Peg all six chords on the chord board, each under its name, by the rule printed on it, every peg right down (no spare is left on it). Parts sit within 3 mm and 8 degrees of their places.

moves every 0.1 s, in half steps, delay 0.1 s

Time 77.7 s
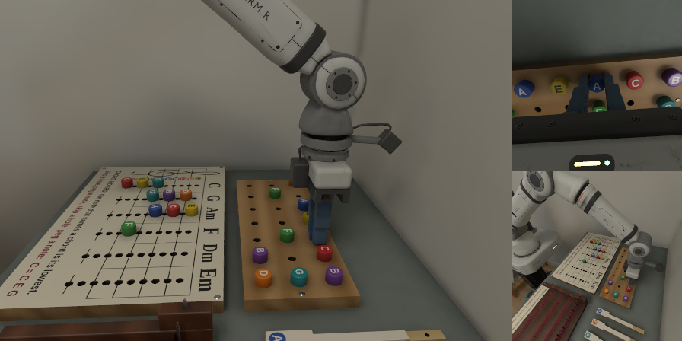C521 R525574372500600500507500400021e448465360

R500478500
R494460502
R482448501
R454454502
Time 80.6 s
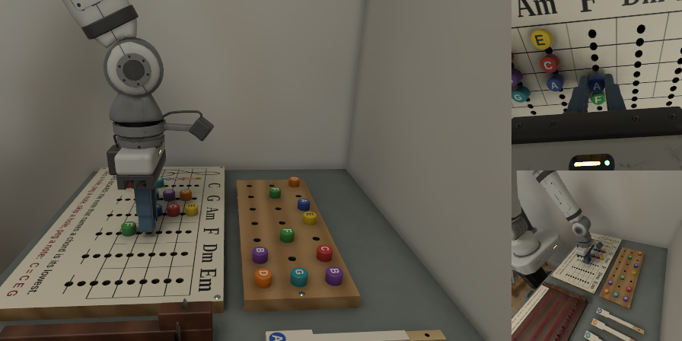C521 R461572374500600500507500400021e414434361

R500512500
R500512500
hold
hold
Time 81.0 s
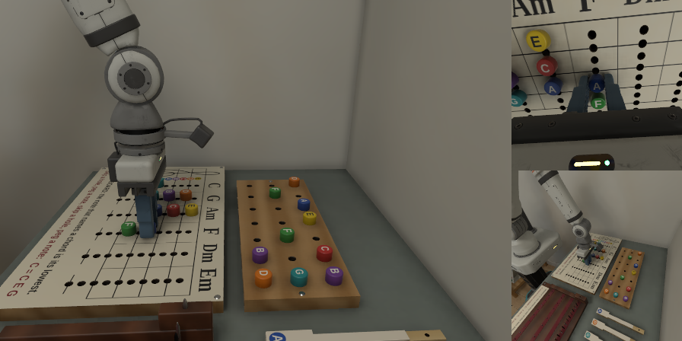C521 R461574374500600500507500400021e416435362

R500502500
hold
hold
R500500500
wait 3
R500500500500500500513
hold
hold
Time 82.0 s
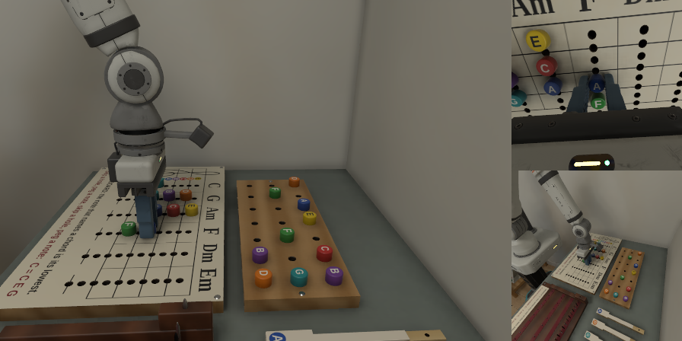C521 R461574374500600500507500400026e416435362

hold
R500494500
R500478500
R508464497
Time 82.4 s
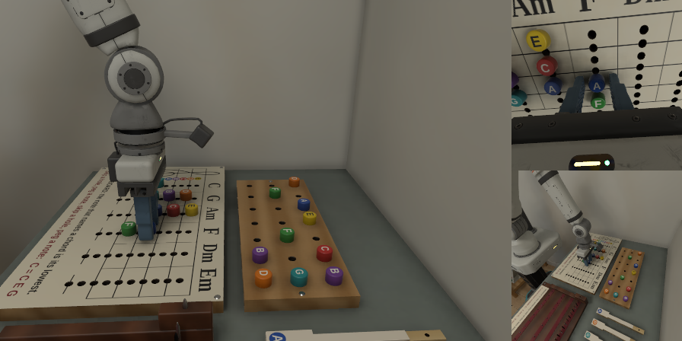C521 R461574374500600500507500400034e416435362

R531460492
R559468487
R592484481
R612494477
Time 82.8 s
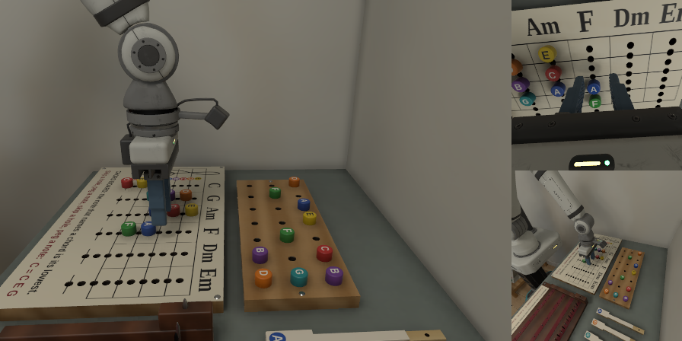C521 R469567372500600500507500400034e414433360

R620502474
R620500474
R621500472
R622500474
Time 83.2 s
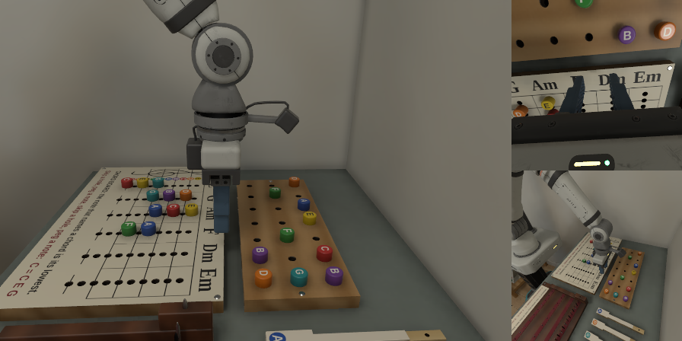C521 R493566367500600500507500400034e426441357

R622502474
R614500475
R600500476
R580504482
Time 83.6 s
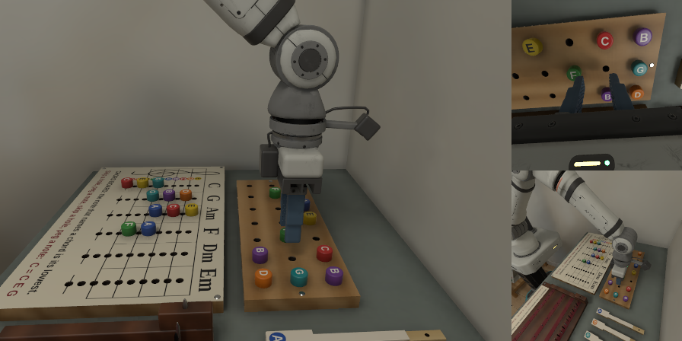C521 R516566362499600500507500400034e439453355

R553516490
R529520494
R510514497
hold
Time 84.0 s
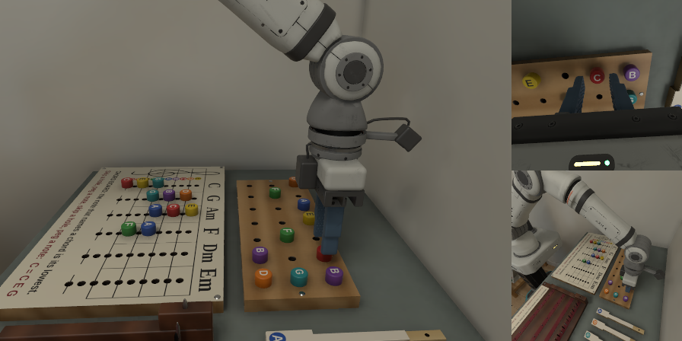C521 R526569359500600500507500400034e446462354

hold
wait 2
R500514500
R500526500
R498526500
